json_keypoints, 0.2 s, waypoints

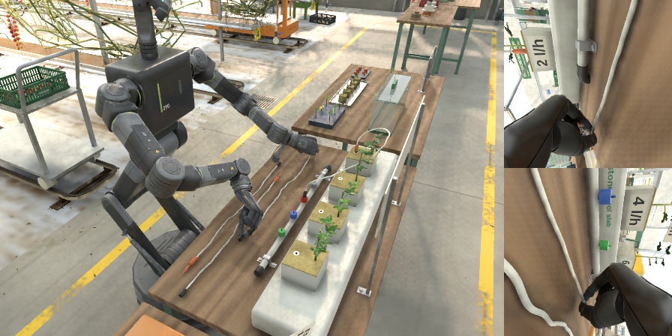R 481 -201 27, -2 -76 -65, 100 -3 0, 0, tips 15 37 124, 17 56 126, 7 44 70, -10 41 62, -21 39 57. L 501 383 27, 3 77 -64, -100 4 0, 0, tips 15 -39 125, 16 -56 126, 7 -44 71, -10 -41 63, -22 -40 57. Base. Camera 953 -1012 917, -40 73 -56, 88 47 -1
{"right": {"points": [482.8, -109.9, 104.1, 470.6, -201.2, 26.5, 490.6, -201.7, 26.6], "thumb": [15.2, 37.5, 123.8], "index": [16.6, 55.9, 125.7], "middle": [6.5, 44.0, 70.3], "ring": [-9.6, 40.7, 62.5], "little": [-20.9, 39.3, 56.8]}, "left": {"points": [497.5, 291.7, 103.8, 491.1, 383.9, 26.6, 511.1, 383.1, 26.6], "thumb": [14.6, -38.9, 124.9], "index": [16.1, -55.7, 126.4], "middle": [6.6, -43.9, 70.6], "ring": [-9.6, -40.6, 62.8], "little": [-21.7, -40.0, 56.6]}, "base": [0.0, 0.0, 0.000]}

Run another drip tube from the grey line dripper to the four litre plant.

{"right": {"points": [483.2, -115.6, 146.2, 471.2, -200.9, 62.1, 491.2, -201.9, 62.6], "thumb": [15.9, 43.4, 122.2], "index": [17.6, 48.8, 123.2], "middle": [6.5, 44.0, 69.2], "ring": [-9.6, 40.7, 60.7], "little": [-20.9, 40.3, 55.3]}, "left": {"points": [498.3, 282.7, 145.0, 491.0, 368.5, 60.9, 511.0, 368.2, 61.1], "thumb": [15.6, -48.3, 122.1], "index": [17.5, -45.5, 123.2], "middle": [6.6, -43.9, 69.2], "ring": [-9.6, -41.0, 61.3], "little": [-21.4, -40.1, 56.4]}}
